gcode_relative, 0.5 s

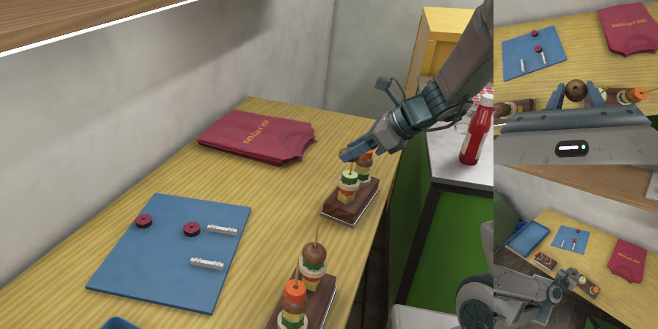R 265 -410 222, 68 -19 -71, -28 -96 -1, 43. Base. Camera 312 374 657, 20 -82 -53, -97 -23 0

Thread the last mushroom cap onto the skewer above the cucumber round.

G91 G1 X-42.8 Y-9.4 Z15.9 A-0.1 B-0.3 C-4.1 S41.4
